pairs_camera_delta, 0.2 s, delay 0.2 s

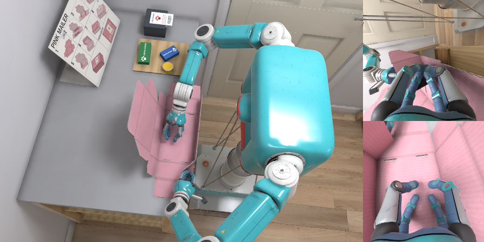R -42 71 1331, -23 89 39, -56 -45 69, 32, tips 0 -22 123, 22 0 123, 0 23 124, -22 0 123. L 29 223 1263, 21 -51 84, 47 80 36, 0, tips 0 7 123, 7 0 124, 0 -7 124, -7 0 124. Base. Camera 2115, 5 -41 -91

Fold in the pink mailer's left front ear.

R: position x=+0 y=+4 z=+12 rotation rx=+0.4 ry=+0.5 rz=-0.3 grip=+13 thumb thumb_x=+0 thumb_y=+0 thumb_z=+0 index index_x=+1 index_y=+0 index_z=+0 middle middle_x=+0 middle_y=+12 middle_z=+3 ring ring_x=-23 ring_y=+0 ring_z=+4 | L: position x=-20 y=-61 z=+23 rotation rx=-8.2 ry=+4.0 rz=+0.9 thumb thumb_x=+0 thumb_y=-5 thumb_z=-2 index index_x=-8 index_y=+0 index_z=-4 middle middle_x=+0 middle_y=+6 middle_z=-3 ring ring_x=+8 ring_y=+0 ring_z=-4 | base forward=+0 left=+0 turn_left=+0.0
